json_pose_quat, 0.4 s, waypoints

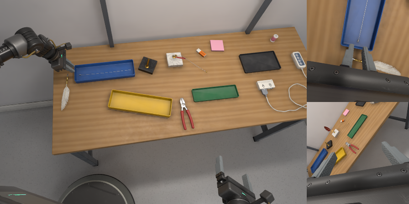R 402 -523 315, 83 5 -56, -19 -92 -36, 110. L 699 273 79, 16 -32 -93, -90 -44 0, 20. Base. Camera 244 -256 1060, 38 7 -92, 30 -95 5
{"right": {"position": [0.402, -0.523, 0.315], "rotation": [0.116, -0.866, 0.170, -0.456], "gripper": 0.110}, "left": {"position": [0.699, 0.273, 0.079], "rotation": [0.096, 0.833, -0.522, 0.153], "gripper": 0.020}, "base": [0.000, 0.000, 0.000]}

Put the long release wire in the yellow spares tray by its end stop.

{"left": {"position": [0.708, 0.251, 0.019], "rotation": [0.099, 0.825, -0.536, 0.151]}}
